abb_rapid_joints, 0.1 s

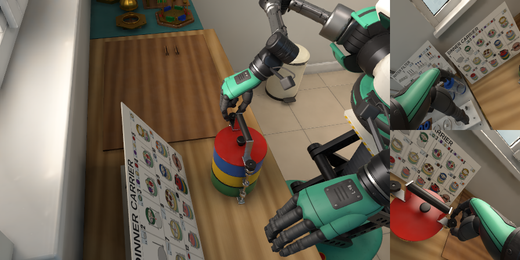R joints 117 40 -92 116 69 -83 78, 507 -59 187, 0 2 -100, 100 -1 0, 8, tips 8 31 124, 22 64 125, 6 44 71, -10 40 63, -22 41 57. L joints 97 70 -48 106 79 -97 30, 505 334 315, 0 0 -100, -100 0 0, 96, tips 15 12 123, 21 -106 124, 4 -106 125, -13 -107 122, -28 -104 102. Torso joints 200. Base. Camera 738 527 802, -14 -66 -74, -98 18 2
T_ROB_R: MoveAbsJ [116.9,40.0,-92.3,115.6,69.4,-82.8,78.3], vmax, fine, tool0;
T_ROB_R: g_MoveTo 8.0;
T_ROB_R: Set_thumb [8.0,30.8,124.4];
T_ROB_R: Set_index [22.3,63.6,125.5];
T_ROB_R: Set_middle [6.3,44.0,71.1];
T_ROB_R: Set_ring [-10.1,40.2,63.4];
T_ROB_R: Set_little [-21.8,40.6,56.7];
T_ROB_L: MoveAbsJ [96.7,70.1,-47.9,105.9,78.5,-96.6,30.3], vmax, fine, tool0;
T_ROB_L: g_MoveTo 96.0;
T_ROB_L: Set_thumb [15.1,12.0,123.1];
T_ROB_L: Set_index [21.1,-105.7,124.2];
T_ROB_L: Set_middle [4.0,-106.2,125.3];
T_ROB_L: Set_ring [-12.5,-106.9,121.5];
T_ROB_L: Set_little [-28.1,-104.4,102.2];
Set_torso [200.3];
Set_base [0.0,0.0,0.0];

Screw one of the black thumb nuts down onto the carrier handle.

T_ROB_R: MoveAbsJ [116.9,39.9,-92.2,115.7,69.5,-82.9,78.3], vmax, fine, tool0;
T_ROB_R: g_MoveTo 0.0;
T_ROB_R: Set_thumb [18.0,38.8,122.4];
T_ROB_R: Set_index [16.3,55.6,123.5];
T_ROB_R: Set_middle [6.3,43.9,70.2];
T_ROB_R: Set_ring [-10.1,40.3,63.1];
T_ROB_R: Set_little [-21.3,40.6,55.9];
